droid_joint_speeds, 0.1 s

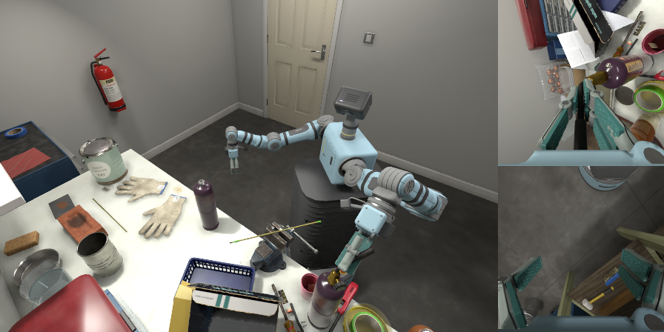R joints 69 0 46 0 -115 0, 552 -212 858, 0 0 -100, 0 100 0, 120. L joints 36 119 83 89 -84 113, 290 633 1232, 59 50 -64, -51 -38 -77, 8. Torso joints 221. Camera 525 920 1808, -4 -76 -64, -100 8 -4

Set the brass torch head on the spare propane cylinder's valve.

[-0.01, 0.00, 0.02, 0.00, -0.01, 0.00, 0.00, -0.25, 0.21, 0.14, -0.10, 0.01, 0.61, 1.00, 0.000]
